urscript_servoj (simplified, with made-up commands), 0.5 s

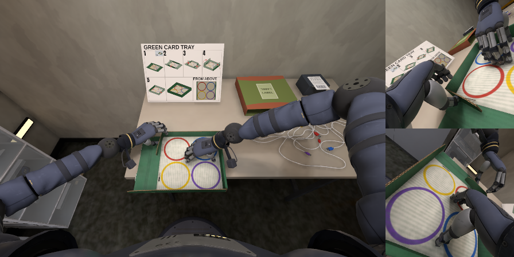R joints 85 27 -133 98 -66 10 133, 415 -35 815, 2 3 -100, -1 100 3, 96, tips 15 -12 123, 21 106 124, 4 105 126, -12 107 121, -28 103 103. L joints 24 53 -57 99 118 -9 -71, 507 144 854, 35 -40 -85, -55 65 -53, 46, tips 14 -16 124, 21 -77 125, 4 -78 125, -12 -78 122, -27 -80 109. Torso joints 761. Base. Head 0 54. Camera 119 -1 1463, 59 0 -81, 0 -100 0
right: servoj([1.4860, 0.4638, -2.3175, 1.7167, -1.1525, 0.1831, 2.3204])
right: rq_move(0)
right: set_thumb([0.015, -0.012, 0.123])
right: set_index([0.021, 0.106, 0.124])
right: set_middle([0.004, 0.105, 0.126])
right: set_ring([-0.012, 0.107, 0.121])
right: set_little([-0.028, 0.103, 0.103])
left: servoj([0.4121, 0.9206, -0.9956, 1.7196, 2.0587, -0.1541, -1.2347])
left: rq_move(133)
left: set_thumb([0.014, -0.016, 0.124])
left: set_index([0.021, -0.077, 0.125])
left: set_middle([0.004, -0.078, 0.125])
left: set_ring([-0.012, -0.078, 0.122])
left: set_little([-0.027, -0.080, 0.109])
set_torso([0.761])
set_base([0.000, 0.000, 0.0000])
set_head([0.0001, 0.9484])

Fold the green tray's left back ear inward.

right: servoj([1.4932, 0.4151, -2.3545, 1.6871, -1.1520, 0.1848, 2.3583])
right: set_thumb([0.016, -0.011, 0.124])
right: set_middle([0.001, 0.114, 0.125])
right: set_little([-0.028, 0.105, 0.102])
left: servoj([0.7998, 0.8049, -1.4713, 1.6456, 2.0742, 0.0738, -1.0689])
left: rq_move(131)
left: set_thumb([0.015, -0.016, 0.124])
left: set_index([0.021, -0.078, 0.125])
left: set_middle([0.004, -0.077, 0.125])
left: set_little([-0.027, -0.081, 0.109])
set_base([0.000, 0.000, 0.0002])
